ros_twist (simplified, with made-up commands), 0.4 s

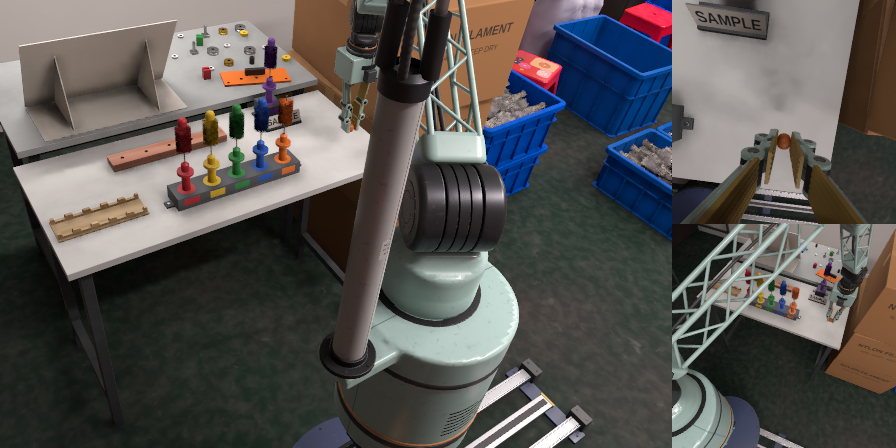R 775 -411 847, 1 0 -100, 0 -100 0, 20. Base. Camera -435 635 1858, 56 -49 -67, -57 -81 11

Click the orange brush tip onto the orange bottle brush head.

twist: {linear: {x: -0.007, y: 0.139, z: 0.171}, angular: {x: 0.00, y: 0.00, z: 0.00}}
gripper: {position: 0.000}
cmd_vel: {linear: {x: 0.000, y: 0.000}, angular: {z: 0.000}}
